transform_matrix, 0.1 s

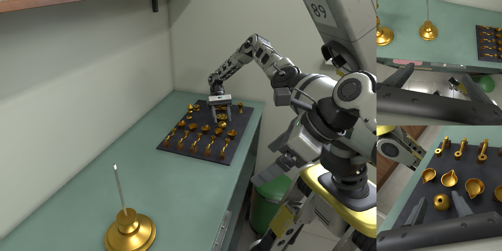R 104 -560 54, 14 71 -69, 98 -19 0, 57. L 313 47 327, 37 -44 -82, -76 -65 0, 110. Base. Camera 593 381 665, -27 -81 -52, -94 34 -3
right matrix: 0.130 0.981 0.141 0.104 0.682 -0.192 0.706 -0.560 0.720 0.004 -0.694 0.054; gripper: 0.057
left matrix: 0.527 -0.763 0.375 0.313 -0.626 -0.646 -0.436 0.047 0.575 -0.005 -0.818 0.327; gripper: 0.110
base: 0.000 0.000 0.000

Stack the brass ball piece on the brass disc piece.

right matrix: 0.131 0.981 0.140 0.103 0.683 -0.192 0.705 -0.561 0.718 0.003 -0.696 0.039
left matrix: 0.527 -0.763 0.375 0.313 -0.626 -0.647 -0.436 0.047 0.575 -0.005 -0.818 0.327
